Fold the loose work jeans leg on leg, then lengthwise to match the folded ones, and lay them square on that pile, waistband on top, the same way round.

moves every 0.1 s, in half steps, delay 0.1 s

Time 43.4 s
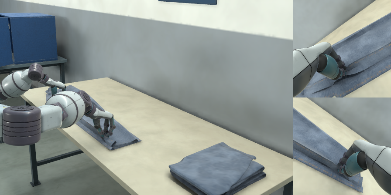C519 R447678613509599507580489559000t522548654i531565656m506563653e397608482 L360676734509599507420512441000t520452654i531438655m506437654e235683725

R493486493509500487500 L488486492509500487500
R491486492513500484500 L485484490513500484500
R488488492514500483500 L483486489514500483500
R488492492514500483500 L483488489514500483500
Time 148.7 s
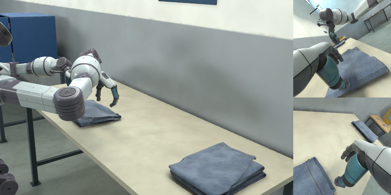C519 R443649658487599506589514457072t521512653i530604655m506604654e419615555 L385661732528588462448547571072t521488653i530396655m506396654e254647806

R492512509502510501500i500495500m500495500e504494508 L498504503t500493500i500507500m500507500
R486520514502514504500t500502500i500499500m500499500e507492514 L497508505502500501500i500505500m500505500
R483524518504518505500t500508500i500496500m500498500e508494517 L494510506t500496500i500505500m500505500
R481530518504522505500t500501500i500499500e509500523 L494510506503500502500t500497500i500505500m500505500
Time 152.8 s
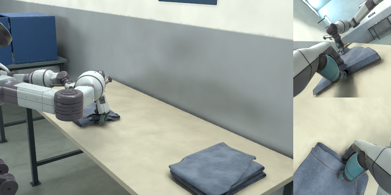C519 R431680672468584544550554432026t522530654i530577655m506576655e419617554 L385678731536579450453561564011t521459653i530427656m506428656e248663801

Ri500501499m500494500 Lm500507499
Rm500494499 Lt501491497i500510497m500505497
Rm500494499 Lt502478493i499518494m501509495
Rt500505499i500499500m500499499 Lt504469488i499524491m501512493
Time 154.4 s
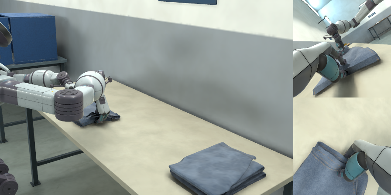C519 R431680672468584544550555433010t522537653i528568653m505567655e419617553 L385678731537579450453562563004t521457653i539434654m506431656e248664800

Rt503535487 Li489517492
Rt503535487
Li496521490m501515493
Li500522490
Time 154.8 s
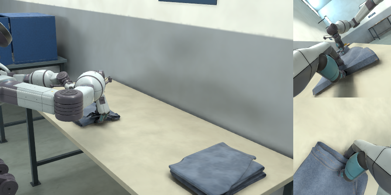C519 R430680672468584544550555433010t522537653i530568653m507567655e419617553 L385678731537579450453562563004t518456652i528432655m506431656e247664800

hold
hold
Li493520491
hold
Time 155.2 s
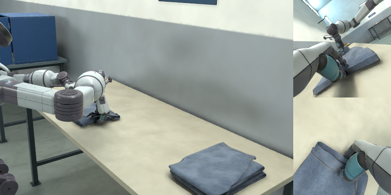C519 R431680672468584544549555433010t522537653i530568653m507567655e419617553 L385678731537579450453562563004t520456653i536434654m507431656e248664800

hold
R502496501 L503498499i503522491
R502488501 L504490501
R500478500500500500500m500486493 L504478501
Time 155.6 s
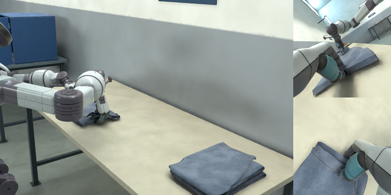C519 R431679672468584544549555433009t522537653i530568653m507567655e419617553 L385677731537579450453562563004t518456653i529432655m507431656e247664800

R500470500 L501470498i499522490e504480508
R500464500502500501500t503535487 L501464498t506467487
R500464500i499481492 L500464500
R500466500 L500464500
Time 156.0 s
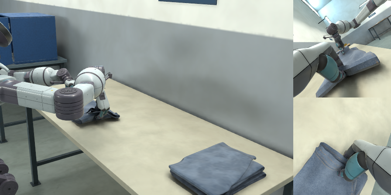C519 R430673672467583545549556433009t522538653i530568654m506566655e419615553 L386671731536579450453562563004t516457653i525433654m507432656e248660802

R500464500502500501500t503535487 L500464500
R500462500m501486494 L500462500
R498462499e500484500 L500462500
R500464500502500501500i501480491e500484500 L500462500
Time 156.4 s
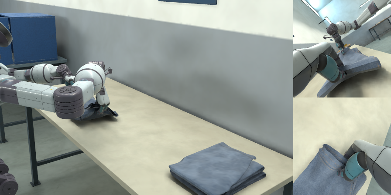C519 R430666672467583546549556433008t522538653i528568654m507566655e418613553 L386664730536579450453562564004t516457653i525433654m507432656e250658803

R500466500t503536487m500486493e500486500 L500464500e504480508
R501472498 L500470500e503480507
R501476498t503536486 L500476500
R499486497t503537486i499479491m500485492
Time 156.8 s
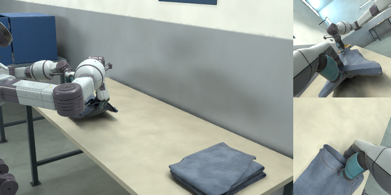C519 R430660673467582546549557434008t523538654i530568654m506566656e418611553 L386657730536579450453562563004t516457653i525433654m507432656e251654804

L499494502
R500498500
Rt501538485m503486493
Ri493481492
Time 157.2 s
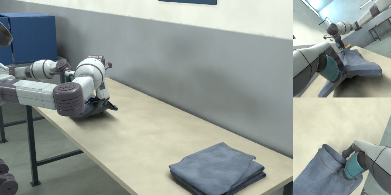C519 R430659673466582546549557434006t525538654i536566654m503563654e419610553 L386657730536579450453562563004t516457653i525433654m507432656e251654804

Rm503487494
Rt501538485i494480491
Rt501538485i497478490
hold
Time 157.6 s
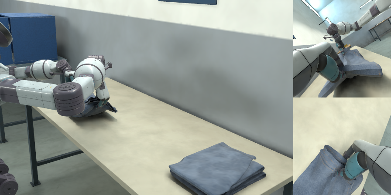C519 R430659673466582546549557434006t524539654i530567655m504562655e419610554 L386657730536579450453562563004t516457653i525433654m507432656e251654804

Ri500477490
Rt503538485
hold
Rt502539485
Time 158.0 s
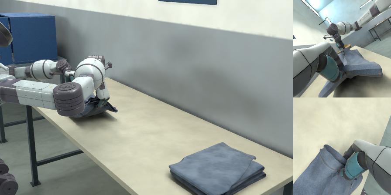C519 R430659673466582546549557434006t524538654i530567655m504563655e419610554 L386657730536579450453562563004t516457653i525433654m507432656e251654804

hold
hold
hold
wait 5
R506490502502496501500 L499490497500496500500
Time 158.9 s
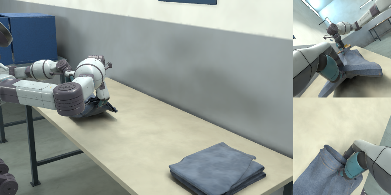C519 R430659673466582546549557434006t524539654i530567655m504563655e419610554 L386657730536579450453562563004t516457653i525433654m507432656e251654804

R514482504502494501500 L501484496500494500500
R522476507500492500500 L501476496500492500500
R525474509500490500500 L501474496500490500500
R530470513500488500500 L503468492503486499500
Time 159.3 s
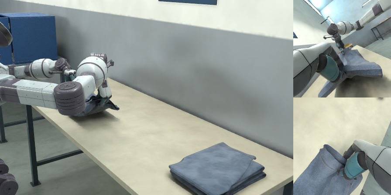C519 R433655674464582545552557436006t524539654i530567655m504563655e419610555 L387654729538579452450562561004t516457653i525433654m507432656e251652805

R533466515500486500500 L502464489503484499500
R538462515502484501500 L503462488502484501500e491456513
R540462519503482499500 L504462486500482500500e494452513
R542464520501480498500 L505462484500480500500
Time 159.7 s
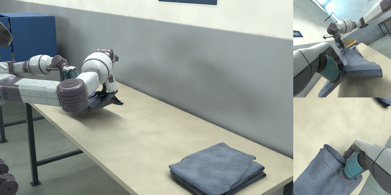C519 R440649677458581541557558443006t525539654i530567655m504562655e421608560 L388647727543580457444561556004t516457653i525434654m507432656e249645807

R541466522500480500500 L507464483502480501500
R541468522502482501500e511486534 L507466483502480501500
R541470522502482501500e509482530 L508468484501480498500
R540472524501482498500 L508470481501480498500m500515493
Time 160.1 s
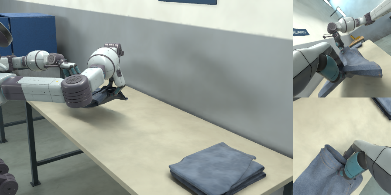C519 R449642682452581535565559452005t525539654i530567655m504562655e424606567 L390641724548580464436560548004t516457653i525434654m507432656e250635809

R538474525501482498500 L508474481502482501500
R538478525501482498500 L510478481502482501500
R538482525500482500500 L510480481502480501500t509465487e523492501
R537484524500482500500 L512482479502480501500e530500498
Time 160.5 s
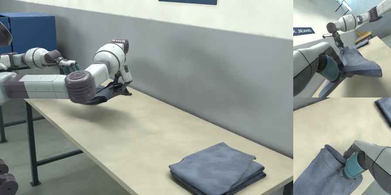C519 R457638687448581528571559461005t526539654i531567655m504562655e426603575 L392636720551581471430559540004t516458653i525434654m505433656e253630810

R534486525502480501500 L513482480500480500500t509465486e533510498
R534486525503480499500 L514486478500480500500i503522491e543520493
R535490528501482498500 L514488478501478498500e547522490
R533492529501482498500 L515490477503480499500
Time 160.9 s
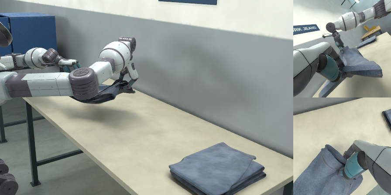C519 R464635692444580521575560472005t526539654i531567655m504562655e428602584 L396634716554581478424558529003t517458653i531436654m505433656e260631809

R532496528500482500500 L515494477502480501500t507464486m501515493
R531496525502482501500 L517496478502480501500i494518491
R530496527502482501500 L517496478500480500500t507463485
R530496527501482498500 L518496476500480500500i496519491m502515492
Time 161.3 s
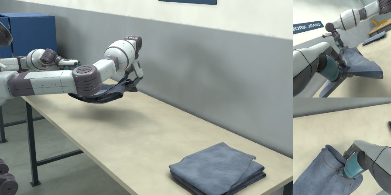C519 R470635697441579513577561482005t527539654i530567655m504561655e430601593 L399633712556582487420558519003t517458653i531436654m505433656e271636807

R528498530501480498500i498476489e500488543 L518496476502480501500i500521490
R527498528500480500500 L521496475502480501500
R527496528500482500500 L521496475502480501500i503520491
R526496529500482500500 L523498477502480501500
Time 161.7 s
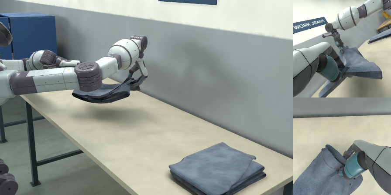C519 R476635703439579505579561493005t528539654i531567655m504561655e430599603 L404633708557582494418557508003t515458653i527436654m505433656e284639803

R525498528501482498500 L523496477503480499500
R521498526501482498500 L522496478502480501500e568496473
R519496522500484500500 L519496479500482500500e561492473
R516496520500486500500 L518496480500486500500
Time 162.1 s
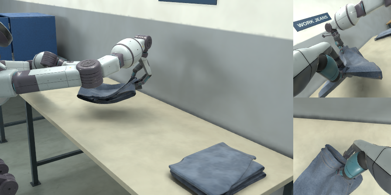C519 R481635708439579497579561504005t528539654i531567655m504561655e430599614 L409633704556583502417556496003t515458653i528437654m505433656e297640797

R514496519500488500500 L515496484502488501500
R510498514501492498500 L510496488502490501500
R508498510501494498500 L508496491500492500500
R505496503 L504496493500494500500
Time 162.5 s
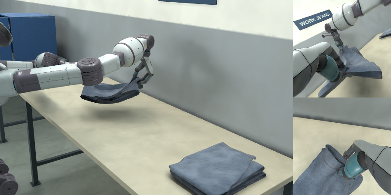C519 R484635712439579492578561509005t528539654i531567655m504561655e429598622 L412633701555583506418556490003t515458653i528437654m505433656e306639793

R502496501500498500500
R500496500
L497498498
hold
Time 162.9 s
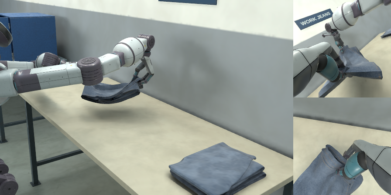C519 R484635712439579491578561510005t528539654i531567655m504561655e429598623 L413633701555583507418556488003t515458653i528437654m505433656e308639791

hold
hold
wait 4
B500499500
B499498501
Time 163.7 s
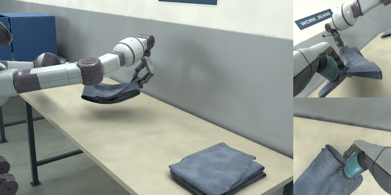C519 R484635712439579491578561510005t528539654i531567655m504561655e429598623 L413633701555583507418556489003t515458653i528437654m505433656e308639791

B499496501
B499495501
B498494501
B498492502
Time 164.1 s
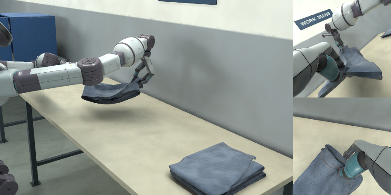C519 R484635711439579491578561511005t528539654i531567655m504561655e429598622 L413633700555583508418556488003t515458653i528437654m505433656e309639790

B497491502
B497490503
B497489503
B497487503
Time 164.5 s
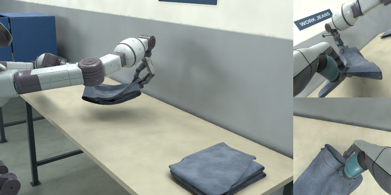C519 R485635709439579491578561511005t528539654i531567655m504561655e431598620 L414633697555583508418556488003t515458653i528437654m505433656e309639787

B496486503
B496485503
B496484504
B495482504
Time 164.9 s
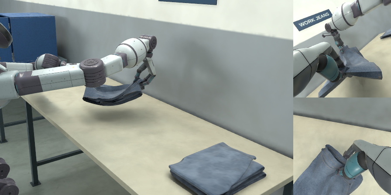C519 R487635705439579490578561512004t528539654i531567655m504561655e433598616 L416633693555583508418556487003t515458653i528437654m505433656e310639782

B495481505
B495480505
B494479505
B494478505
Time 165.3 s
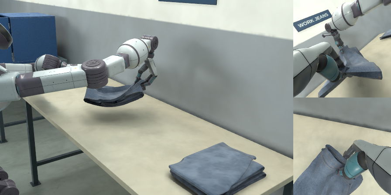C519 R489635701439579490578561513004t528539654i531567655m504561655e436598611 L418633687555583509418556486003t515458653i528437654m505433656e311639775

B494477505
B493475505
B493474506
B493473507
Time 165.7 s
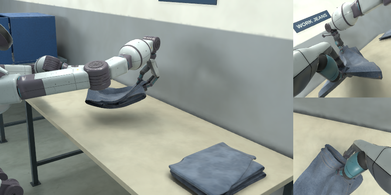C519 R492635695440579489578561514004t528539654i531567655m504561655e440598604 L421633680555583510419556485003t515458653i528437654m505433656e313639767

B493473507
B492472507
B492471507
B492469507
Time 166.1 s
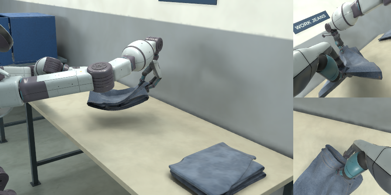C519 R495635688440579487577561516004t528539654i531567655m504561655e445598597 L425633672555583511419556483003t515458653i528437654m505433656e314639757

B492468507
B491467507
B491467508
B491466508
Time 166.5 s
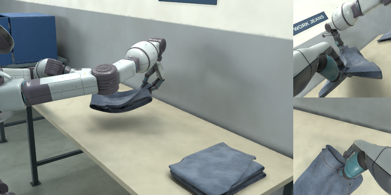C519 R499635680440579486577561517004t528539654i531567655m504561655e451598588 L429633663555583512419556481003t515458653i528437654m505433656e317639745

B491465508
B490464508
B490464509
B490463509
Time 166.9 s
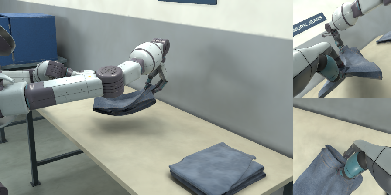C519 R504635672441579485577561519004t528539654i531568655m504561655e458598579 L434633653554583514420556479003t515458653i528437654m506433656e320639733

B490462509
B490461509
B490461509
B489461509
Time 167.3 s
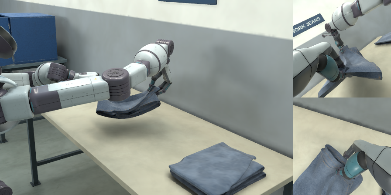C519 R509635663441579483576561521004t529539654i531568655m504561655e466598569 L440633642554583515420556477003t515458653i528437654m506433656e324639719

B489460509
B489459510
B489459510
B489459510
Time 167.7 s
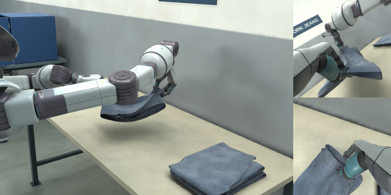C519 R514635654441579482575561523004t529539654i531568655m504561655e474598558 L446633631553583517421556475003t515458653i528437654m506433656e328639705

B489458509
B489457510
B489457510
B489457510
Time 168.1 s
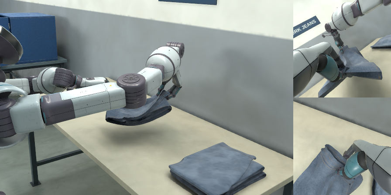C519 R521635644442579480575561525004t529539654i531568655m504561655e483598548 L453633620553583518422556473003t515458653i528437654m506433656e333639690

B489457510
B488457510
B488457510
B488457510
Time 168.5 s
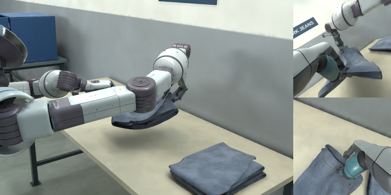C519 R528635635443579478574561528004t529539654i531568655m504561655e492598537 L461633608552583519422556471003t515458653i528437654m506433656e338639675

B489457510
B489456510
B489456511
B488456511
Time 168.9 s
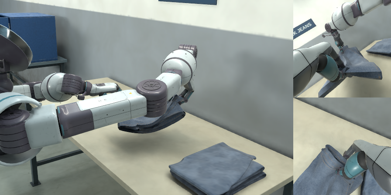C519 R535635625443579476573561530004t529539654i531568655m504561655e502598527 L468633597552583521423556468003t515458653i528437654m506433656e344639660

B488457510
B488457510
B489457510
B489457510
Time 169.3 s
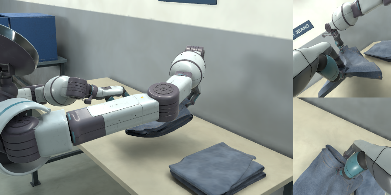C519 R542635616444579475572561532004t529540654i531568655m504560655e512598517 L476633585551583523424556466003t515458653i528437654m506433656e350639645

B489457510
B489458510
R500496500 B489458510
B489458510
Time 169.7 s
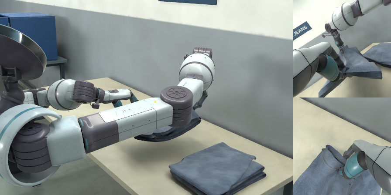C519 R549635608445579473571561534004t529540654i531568655m504560655e523598507 L485633575550583524425556464003t515458653i528437654m506433656e357639631

B489458510
B489459509
B489460509
B489461509
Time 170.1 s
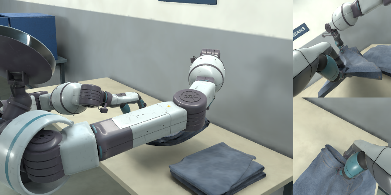C519 R557635599445579472570561536004t529540654i531568655m504560655e533598498 L494633565550583526426556462003t515458653i528437654m506433656e364639617

B490461509
B490461509
B490462509
B490462509
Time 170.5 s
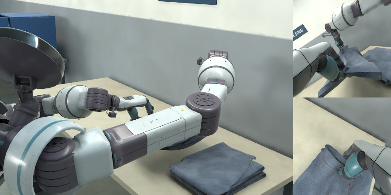C519 R564635592446579470569561538004t529540654i531568655m504560655e543598490 L502633555549583527427556460003t515458653i528437654m506433656e371639604

B490463509
B490464509
B490465508
B491466508
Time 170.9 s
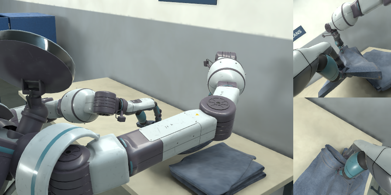C519 R571635585447579469568561540004t529540654i531568655m504560655e553598482 L509633547548583528429556458003t515458653i528437654m506433656e378639592

B491466508
B492467508
B492468507
B492469507
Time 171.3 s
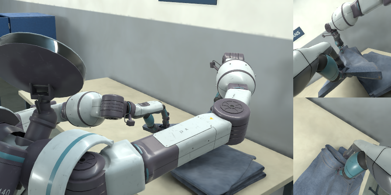C519 R578635578448579468567561541004t529540654i531568655m504560655e562598476 L517633539548583529430556456003t515458653i528437654m506433656e384639581

B492470507
B492471507
B492472507
B492473506
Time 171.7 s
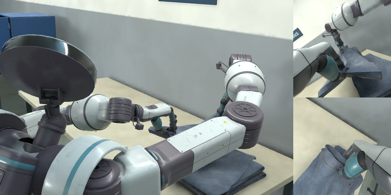C519 R584635573448579467566561542004t529540654i531568655m504560655e570598470 L524633533547583530430556455003t515458653i528437654m506433656e390639572

B493474506
B494475506
B494476506
B494478505
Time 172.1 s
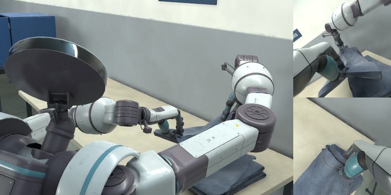C519 R589635568449579466566561544004t529540654i531568655m504560655e577598465 L529633527547583531431556454003t514458653i528437654m506433656e395639564

B494479505
B494480505
B494480505
B495482504
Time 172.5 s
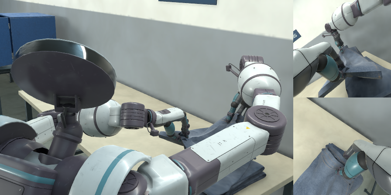C519 R593635565450579465565561545004t529540654i531568655m504560655e583598461 L534633522546583532432556453003t514458653i528437654m506433656e400639557

B496483504
B496484503
B496485503
B496487503
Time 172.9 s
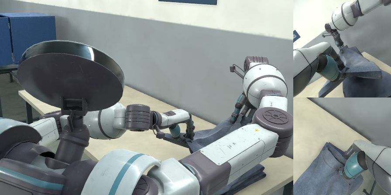C519 R597635562450579464565561545004t529540654i531568655m504560655e588598458 L538633519546583532432556452003t514458653i528437654m506433656e404639552

B497488503
B497490503
B498491502
B498492502
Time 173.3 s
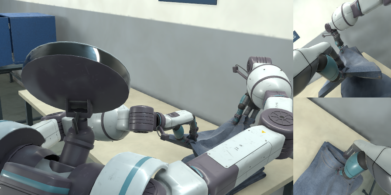C519 R599635560450579464564561546004t529540654i531568655m504560655e591598456 L541633516545583533433556451003t514458653i528437654m506433656e406639548

B498493501
B498494501
B499496501
B499497501
